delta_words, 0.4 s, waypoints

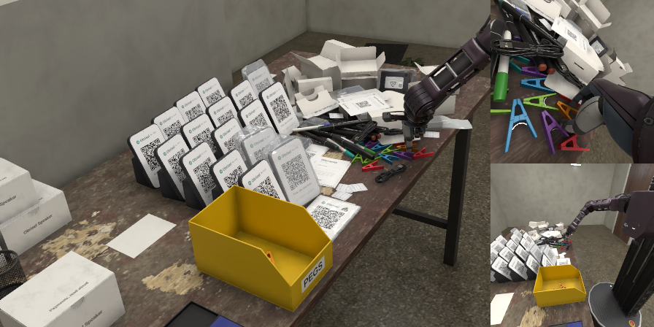R 357 747 1303, 0 100 0, 15 0 99, 16, tips 12 20 104, 13 59 106, 6 37 62, -8 34 55, -18 33 50. Camera 1521, -5 50 86, 99 10 0

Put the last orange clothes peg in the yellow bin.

R down 3 tipaway 0 close 4t500505500i500495500m500500500r500500500l500500500
